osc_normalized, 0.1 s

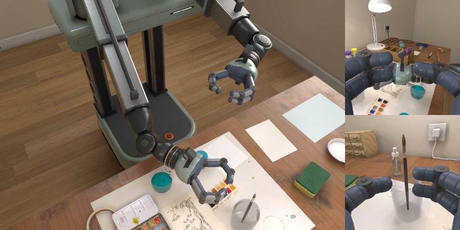R 825 -133 136, 89 45 -3, 45 -89 -2, 23, tips 0 -21 129, 12 19 131, -12 19 130. L 654 -41 270, 45 -89 0, -89 -45 0, 23, tips 0 21 130, 12 -19 130, -12 -19 131. Camera 1035 -422 798, -56 33 -76, 51 86 0

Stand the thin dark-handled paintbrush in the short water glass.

[0.000, 0.000, 0.000, 0.000, -0.009, -0.003, 0.64, 0.000, 0.000, 0.000, 0.000, 0.000, 0.000, 0.000, 0.000, 0.000, 0.000, 0.000, 0.000, 0.000, 0.000, 0.000, 0.63, 0.000, 0.000, 0.000, 0.000, 0.000, 0.000, 0.000, 0.000, 0.000]
